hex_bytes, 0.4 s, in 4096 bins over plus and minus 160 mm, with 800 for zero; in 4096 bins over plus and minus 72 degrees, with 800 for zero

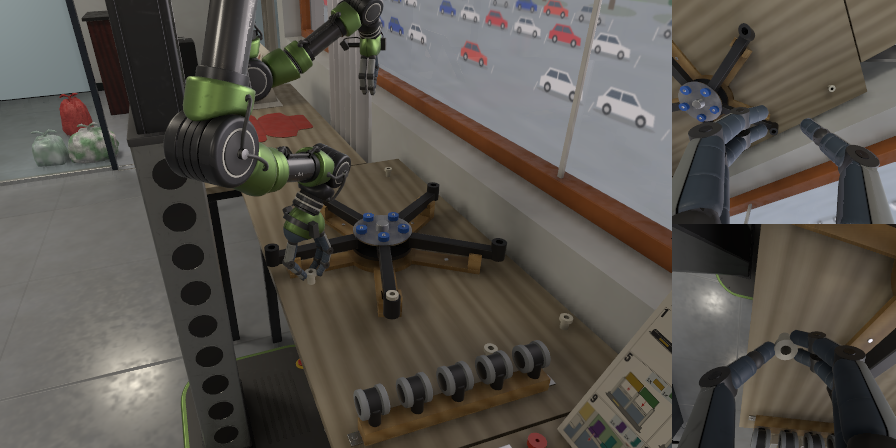R -77 630 886, 4 100 -3, 80 -2 59, 16, tips 0 -17 145, 12 15 146, -12 17 146. L 88 378 1424, 0 100 0, 30 0 96, 36, tips 0 27 145, 12 -25 146, -12 -26 146. Base. Camera 740, -2 50 86, 100 3 0

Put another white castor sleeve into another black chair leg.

C7E7CA6C57F3804929FCB8008008008008008008008008007FB801801800800800B7C800800800800800800800800800800800800
